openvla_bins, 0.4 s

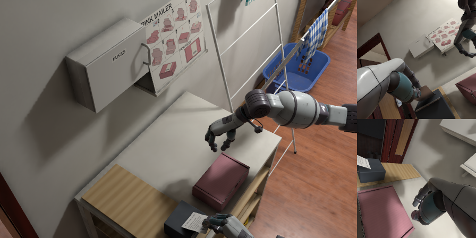R 165 113 1500, -5 73 69, -100 -5 -1, 12, tips 21 42 153, 30 74 155, 6 74 155. L 111 359 1261, -66 6 75, 49 80 36, 0, tips 22 -49 153, 30 -65 154, 5 -67 154. Base. Camera 2094, 0 -69 -73

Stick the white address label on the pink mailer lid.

128 128 128 128 128 128 25 128 128 128 128 128 128 128 128 128 138 110 100 128 128 128 0 128 125 127 128 131 127 128 129 128 128 128 128
